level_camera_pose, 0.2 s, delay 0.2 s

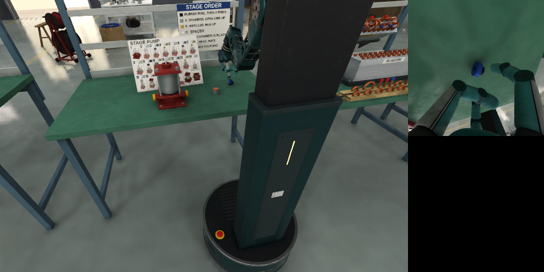R 143 489 1231, 19 97 -14, 81 -23 -53, 56, tips 0 29 106, 35 20 152, -35 20 153. Base. Camera 1328, -2 62 79, 100 3 0
R536622558519597486581477447056t500500500i500500500m500500500 B500500500

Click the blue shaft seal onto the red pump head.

R535623559534591477576459449056t500500499m501500500
